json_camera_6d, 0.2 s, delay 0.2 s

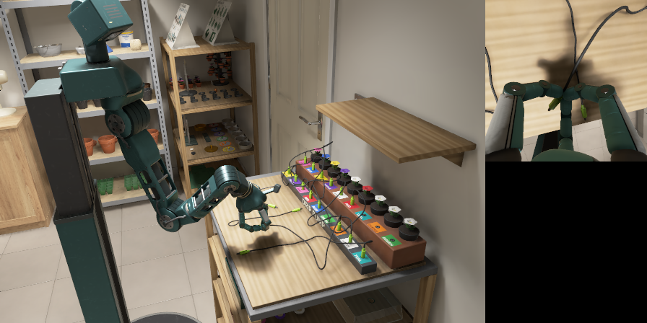R 65 220 1267, 35 88 33, -40 46 -79, 3, tips 0 -15 136, 3 2 136, -9 5 135. Base. Camera 808, -5 -90 -43
{"arm": {"position": [0.065, 0.220, 1.267], "rotation": [0.846, -0.141, -0.513, -0.402, 0.463, -0.790], "gripper": 0.003, "thumb": [0.000, -0.015, 0.136], "index": [0.003, 0.002, 0.136], "middle": [-0.009, 0.005, 0.135]}, "base": [0.000, 0.000, 0.000]}

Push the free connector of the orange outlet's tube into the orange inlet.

{"arm": {"position": [0.156, 0.174, 1.228], "rotation": [0.740, -0.434, -0.514, -0.241, 0.542, -0.805], "gripper": 0.000, "thumb": [0.000, -0.010, 0.133], "index": [-0.003, -0.002, 0.131], "middle": [-0.006, 0.003, 0.132]}, "base": [0.000, 0.000, 0.000]}
